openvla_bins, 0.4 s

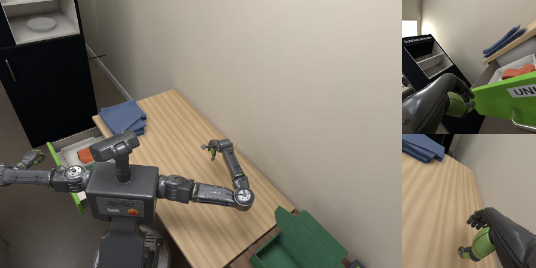R 61 117 1606, -13 68 72, -15 -73 67, 57, tips 15 10 125, 21 83 125, 4 83 125, -12 84 121, -27 86 109. L -955 145 1658, 7 10 99, -28 96 -7, 4, tips 15 -37 124, 21 -56 126, 4 -56 125, -13 -57 122, -28 -59 110. Base. Camera 2217, 14 -68 -72

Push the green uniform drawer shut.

128 128 128 128 128 128 152 128 128 128 128 128 128 128 128 128 128 128 128 128 128 128 127 149 154 142 139 136 10 128 128 128 128 128 128 128 128 128 128 128 128 128 128 128 128 128 128
